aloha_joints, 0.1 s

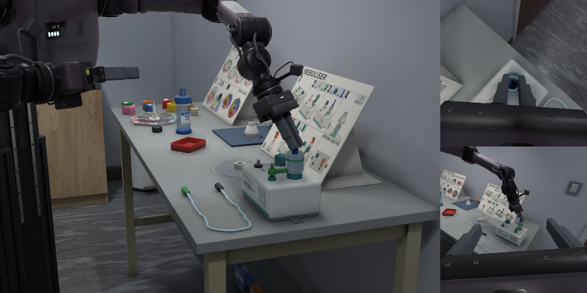R joints 10 91 -31 111 4 55 -123, 466 -218 1157, 24 97 -7, 94 -22 26, 110. L joints 85 40 -98 87 -52 -24 -54, 650 178 967, 53 -4 -84, -7 -100 0, 14. Torso joints 795. Base. Camera 1159 -995 1312, -50 82 -27, 86 51 -1
[1.479, 0.706, -1.711, 1.518, -0.913, -0.422, -0.944, 0.13, 0.169, 1.588, -0.534, 1.937, 0.064, 0.957, -2.139, 1.00, 0.795, 0.000, 0.000, 0.000]

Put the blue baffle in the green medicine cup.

[1.472, 0.704, -1.714, 1.512, -0.903, -0.424, -0.950, 0.09, 0.170, 1.586, -0.532, 1.936, 0.060, 0.957, -2.140, 1.00, 0.795, 0.000, 0.000, 0.000]
